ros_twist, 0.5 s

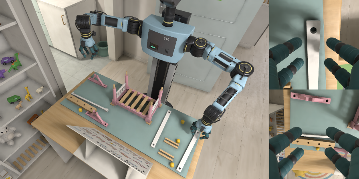R 422 -354 319, 0 0 -100, -15 99 0, 34, tips 19 -25 131, 19 25 131, -19 25 131, -19 -25 131. L 413 446 58, 0 1 -100, 10 99 1, 34, tips 19 25 131, 19 -25 131, -19 -25 131, -19 25 131. Base. Camera 1044 308 961, -60 -31 -74, -50 86 5

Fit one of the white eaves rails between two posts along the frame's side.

right_twist: {linear: {x: 0.000, y: 0.000, z: 0.000}, angular: {x: 0.00, y: 0.00, z: 0.00}}
right_gripper: {position: 0.034}
right_thumb: {thumb_x: 0.000, thumb_y: 0.000, thumb_z: 0.000}
right_index: {index_x: 0.000, index_y: 0.000, index_z: 0.000}
right_middle: {middle_x: 0.000, middle_y: 0.000, middle_z: 0.000}
right_ring: {ring_x: 0.000, ring_y: 0.000, ring_z: 0.000}
left_twist: {linear: {x: 0.000, y: -0.001, z: -0.053}, angular: {x: -0.02, y: -0.01, z: 0.00}}
left_gripper: {position: 0.034}
left_thumb: {thumb_x: 0.000, thumb_y: 0.000, thumb_z: 0.000}
left_index: {index_x: 0.000, index_y: 0.000, index_z: 0.000}
left_middle: {middle_x: 0.000, middle_y: 0.000, middle_z: 0.000}
left_ring: {ring_x: 0.000, ring_y: 0.000, ring_z: 0.000}
cmd_vel: {linear: {x: 0.000, y: 0.000}, angular: {z: 0.000}}
